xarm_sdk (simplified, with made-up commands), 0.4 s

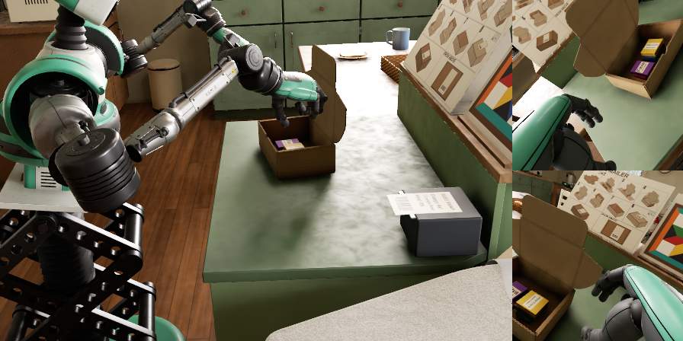R 521 -179 176, 15 38 -91, 96 17 22, 44, tips 15 17 124, 23 76 125, 6 76 125, -10 40 66, -22 39 60. L 453 249 147, 0 0 -100, -90 44 0, 57, tips 15 -11 125, 24 -83 126, 6 -83 125, -10 -40 66, -21 -39 60. Base. Camera 275 -1263 567, 13 90 -42, 99 -16 -5
right.set_servo_cartesian([521.5, -179.0, 176.2, 166.2, -19.8, 104.8])
right.set_gripper_position(387)
right.move_thumb(15.0, 17.4, 124.1)
right.move_index(23.2, 76.4, 125.2)
right.move_middle(6.4, 75.9, 124.9)
right.move_ring(-9.6, 40.0, 66.1)
right.move_little(-21.6, 39.4, 60.0)
left.set_servo_cartesian([452.8, 249.4, 147.4, -179.9, -0.1, -116.1])
left.set_gripper_position(506)
left.move_thumb(15.2, -10.7, 124.6)
left.move_index(23.6, -82.7, 125.6)
left.move_middle(6.2, -83.1, 125.3)
left.move_ring(-9.9, -40.0, 65.9)
left.move_little(-21.3, -39.0, 59.6)
base.move(0.0, 0.0, 0.0)

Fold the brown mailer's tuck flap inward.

right.set_servo_cartesian([523.3, -181.7, 174.4, 166.4, -19.9, 104.8])
right.set_gripper_position(385)
right.move_thumb(15.1, 18.1, 124.3)
right.move_index(23.2, 76.6, 125.1)
right.move_middle(6.4, 75.7, 124.8)
right.move_ring(-9.7, 39.6, 66.1)
right.move_little(-21.4, 39.4, 60.1)
left.set_servo_cartesian([454.3, 246.9, 147.1, -180.1, 0.0, -116.2])
left.move_thumb(15.3, -10.5, 124.6)
left.move_index(24.3, -83.2, 125.5)
left.move_middle(6.1, -82.6, 125.8)
left.move_ring(-10.0, -40.0, 65.3)
left.move_little(-21.0, -39.0, 59.7)
base.move(6.1, -11.1, 1.8)
